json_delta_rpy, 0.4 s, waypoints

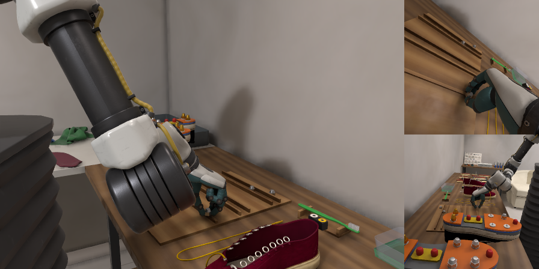R 281 -446 31, 0 0 -100, 29 -96 0, 11, tips 15 32 124, 24 58 126, 6 59 125, -10 41 58, -21 41 52. Base. Camera -496 -360 418, 97 -9 -24, -10 -100 -1

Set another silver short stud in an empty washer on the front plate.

{"arm": {"position": {"x": 0.2, "y": 0.4, "z": 9.6}, "rotation": {"roll": 0.0, "pitch": 0.0, "yaw": -0.5}, "grip": 0.00, "thumb": {"thumb_x": 0.8, "thumb_y": 7.8, "thumb_z": -2.2}, "index": {"index_x": -0.8, "index_y": -3.9, "index_z": -1.5}, "middle": {"middle_x": -0.1, "middle_y": -3.6, "middle_z": -1.3}, "ring": {"ring_x": -1.0, "ring_y": 0.9, "ring_z": -0.9}, "little": {"little_x": 0.3, "little_y": 0.1, "little_z": -0.2}}}
